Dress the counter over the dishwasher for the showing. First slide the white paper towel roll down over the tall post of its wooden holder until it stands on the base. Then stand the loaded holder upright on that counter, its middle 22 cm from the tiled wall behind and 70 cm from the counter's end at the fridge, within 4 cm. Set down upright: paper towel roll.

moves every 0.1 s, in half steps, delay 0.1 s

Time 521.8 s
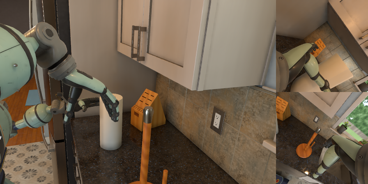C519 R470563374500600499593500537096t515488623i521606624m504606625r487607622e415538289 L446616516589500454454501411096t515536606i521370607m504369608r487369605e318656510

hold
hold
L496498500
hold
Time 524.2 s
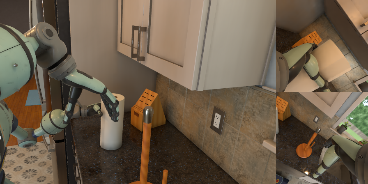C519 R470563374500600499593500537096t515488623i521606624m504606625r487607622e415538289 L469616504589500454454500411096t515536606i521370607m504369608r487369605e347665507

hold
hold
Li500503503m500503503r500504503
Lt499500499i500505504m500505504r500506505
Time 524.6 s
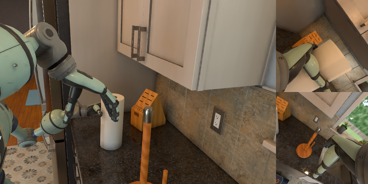C519 R470563374500600499593500537096t515488623i521606624m504606625r487607622e415538289 L469616504589500454454500411096t516536607i521370607m504369608r487369605e347665507

Li500505504m500505504r500506505
Li500505504m500505504r500506504
Li500504504m500505504r500506504
Li500504504m500505504r500505504
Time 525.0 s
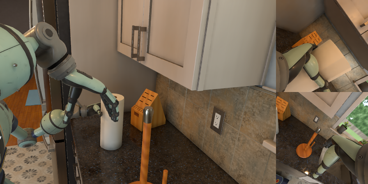C519 R470563374500600499593500537096t515488623i521606624m504606625r487607622e415538289 L468616504589500454454500411096t515537606i521376612m504376613r487377611e347665507

Li500506504m500505504r500504503
Li500507505m500505504r500504503
Li500507504m500505503r500505503
Li500501501m500505504r500504503
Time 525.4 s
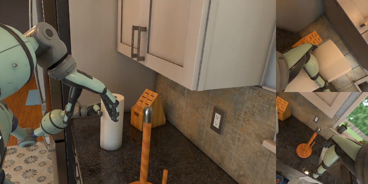C519 R470563374500600499593500537096t515488623i521606624m504606625r487607622e415538289 L469616504589500454454500411096t515537606i521383618m504382619r488382615e347665507

Li500499499m500505503r500504503
Lm500505503r500504503
Lm500506503r500505503
Lt500497502i500503501m500501500
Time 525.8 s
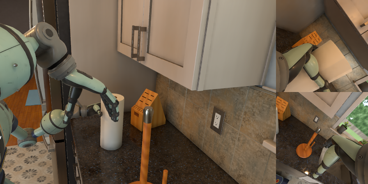C519 R470563374500600499593500537096t515488623i521606624m504606625r487607622e415538289 L469616504589500454454500411096t515537606i521383618m504388622r488387619e347665507

L496498498t500495504i500505502m500501499r500502501
Lt500494505i500505502m500500499
Lt500496503m500502500r500503501
hold
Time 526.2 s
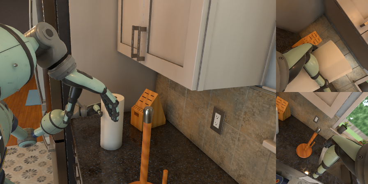C519 R470563374500600499593500537096t515488623i521606624m504606625r487607622e415538289 L468616504589500454454500411096t515534608i521387619m504388622r488388619e347665507

Lt501499501m500503501
hold
Li500501501
Lm500501500r500501500
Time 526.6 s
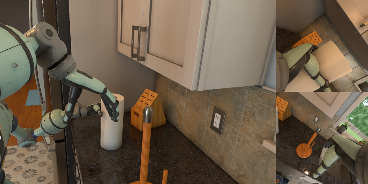C519 R470563374500600499593500537096t515488623i521606624m504606625r487607622e415538289 L468616504589500454454500411096t515533609i521388619m504389622r488389620e347665507

Lt499500500i500499500m500499500r500499500
Li500499499m500499499
Li500499499m500498499r500498499
Li500498499m500498499
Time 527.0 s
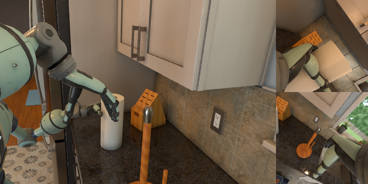C519 R470563374500600499593500537096t515488623i521606624m504606625r487607622e415538289 L468616504589500454454500411096t515534609i521387619m504388622r488388620e347665507

Li500498498m500498499r500498498
Li500496497m500497498r500497498
hold
hold
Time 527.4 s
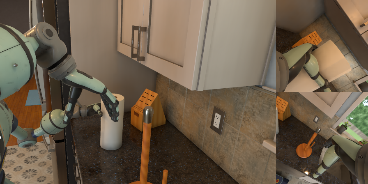C519 R470563374500600499593500537096t515488623i521606624m504606625r487607622e415538289 L468616504589500454454500411096t515533609i521384617m504385620r488385617e347665507

Lt500500499
hold
Lt501500499
Lt501499500
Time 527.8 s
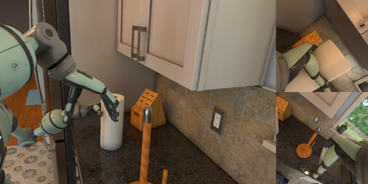C519 R470563374500600499593500537096t515488623i521606624m504606625r487607622e415538289 L468616504589500454454500411096t515534608i521382616m504384619r488384617e347665507

hold
Lt500499501
hold
hold
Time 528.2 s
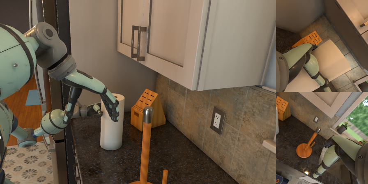C519 R470563374500600499593500537096t515488623i521606624m504606625r487607622e415538289 L468616504589500454454500411096t516533608i521382616m504384619r488384617e347665507

Lt500500501
hold
hold
Lt499500500
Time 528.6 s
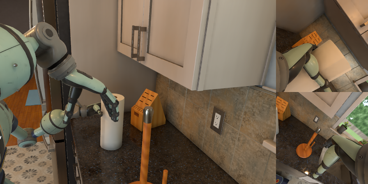C519 R470563374500600499593500537096t515488623i521606624m504606625r487607622e415538289 L468616504589500454454500411096t516533609i521382616m504384619r488384617e347665507

hold
hold
Lt500500499
hold
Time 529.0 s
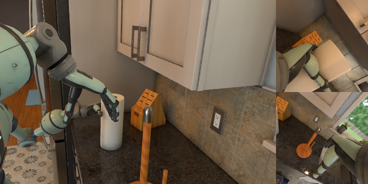C519 R470563374500600499593500537096t515488623i521606624m504606625r487607622e415538289 L468616504589500454454500411096t515533609i521382616m504384619r488384617e347665507

hold
Lt500499500
hold
hold
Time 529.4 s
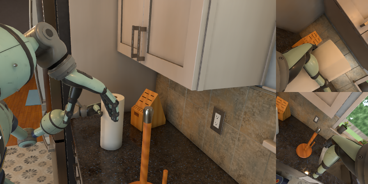C519 R470563374500600499593500537096t515488623i521606624m504606625r487607622e415538289 L468616504589500454454500411096t515534608i521382616m504384619r488384617e347665507

Lt500499501
hold
hold
hold
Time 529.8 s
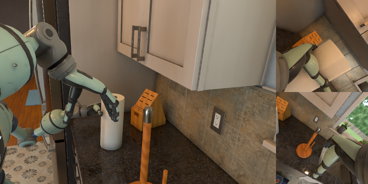C519 R470563374500600499593500537096t515488623i521606624m504606625r487607622e415538289 L468616504589500454454500411096t515533608i521382616m504384619r488384617e347665507

Lt500500501
Lt501500501
hold
Lt501500500
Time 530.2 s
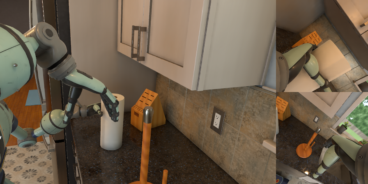C519 R470563374500600499593500537096t515488623i521606624m504606625r487607622e415538289 L468616504589500454454500411096t516533609i521382616m504384619r488384617e347665507

Lt501500499
Lt502500499
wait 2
Lt501500500
hold
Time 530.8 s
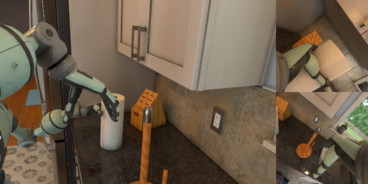C519 R470563374500600499593500537096t515488623i521606624m504606625r487607622e415538289 L468616504589500454454500411096t518533608i521382616m504384619r488384617e347665507

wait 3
Lt499500501
hold
hold
Lt499500500
hold
hold
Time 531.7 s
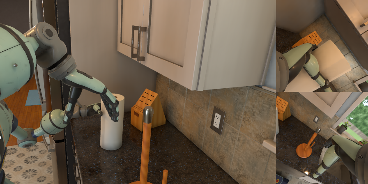C519 R470563374500600499593500537096t515488623i521606624m504606625r487607622e415538289 L468616504589500454454500411096t517534608i521382616m504384619r488384617e347665507

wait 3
Lt499501499i500499500m500502501r500504502
Lt498501499i500501502m500504503r500507503
Li500502502m500504503r500506503
Li500504503m500504503r500501500
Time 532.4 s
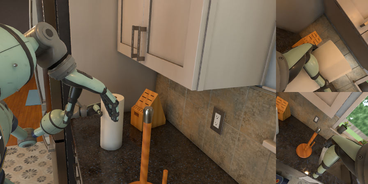C519 R470563374500600499593500537096t515488623i521606624m504606625r487607622e415538289 L468616504589500454454500411096t516535607i521382617m504386621r488388619e347665507

Li500505503m500505503r500499499
Lm500501500
Li500505503
Lt500498501i500501500m500502500
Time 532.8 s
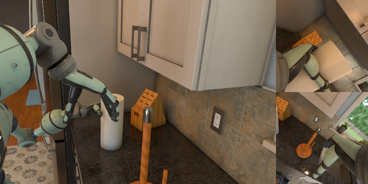C519 R470563374500600499593500537096t515488623i521606624m504606625r487607622e415538289 L468616504589500454454500411096t515535607i521387620m504389623r488387618e347665507

Lt500495504i500502501m500504502
hold
hold
Li499504501m500504501
Lt500496503i499505502m500505501r500501500
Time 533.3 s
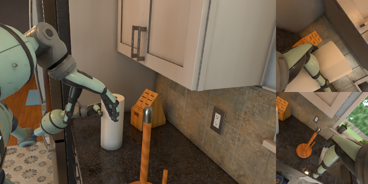C519 R470563374500600499593500537096t515488623i521606624m504606625r487607622e415538289 L468616504589500454454500411096t515533610i521387620m504390624r488387618e347665507

Lt500495503i499506502m500506501
Lt500495503i500505502m500506501
Lt500494503i500506502m500506501
Lm500507501
Lt499494503i500506502
L499498497t499493504i500507502
hold
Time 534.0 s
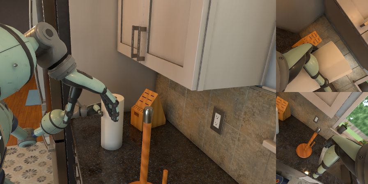C519 R470563374500600499593500537096t515488623i521606624m504606625r487607622e415538289 L468616504589500454454500411096t515530611i521391622m504392624r488388618e347665507

Lt500492504i499507502m500507501
Lt500491505i499509504m500510501
Lt502489505i499511504m499513500
Lt500497501i500505502m500505500
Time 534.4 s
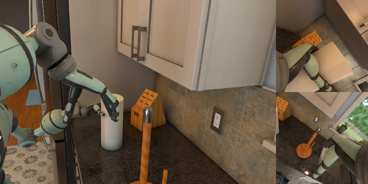C519 R470563374500600499593500537096t515488623i521606624m504606625r487607622e415538289 L469616504589500454454500411096t515522617i521396624m505397625r488388618e347665507

Lt498503498i500500499m500498500
Lt502505497i500498498r500499499
Lt499504498m500497500
Lt501503498i500497500m500498500r500498499
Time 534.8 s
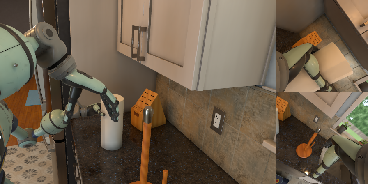C519 R470563374500600499593500537096t515488623i521606624m504606625r487607622e415538289 L469616504589500454454500411096t515523616i521396623m505396625r488388618e347665507

Lt498503498i500497500m500497500r500497498
Lt498507495i500496500m500493497r500494496
Lt499510490i500493497m500488493r500491494
Lt501509490i500487492m500489492r500488492
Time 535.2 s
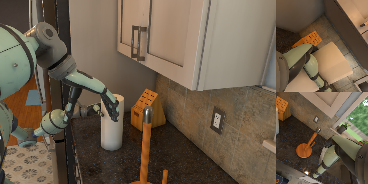C519 R470563374500600499593500537096t515488623i521606624m504606625r487607622e415538289 L469616504589500454454500411096t514528613i521391622m505392625r488384615e347665507

Lt502505493i500483487m500490492r500488491
Lt503502497m500489491
Li500494494m500492494
Lt503502499r500499500
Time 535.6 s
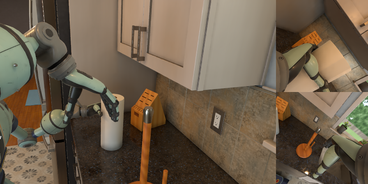C519 R470563374500600499593500537096t515488623i521606624m504606625r487607622e415538289 L469616504589500454454500411096t513536606i521374611m504377614r488370605e347665507

Lr500502502
hold
hold
Lt499500501i500502502m500502502r500503502
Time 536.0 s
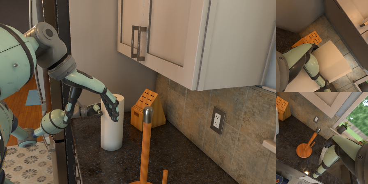C519 R470563374500600499593500537096t515488623i521606624m504606625r487607622e415538289 L469616504589500454454500411096t516537605i521373609m504373611r488371606e347665507

Lt499499501i500505504m500505504r500505504
Li500505504r500505504
Li500505504m500505504r500505504
Li500505504m500504504r500505504
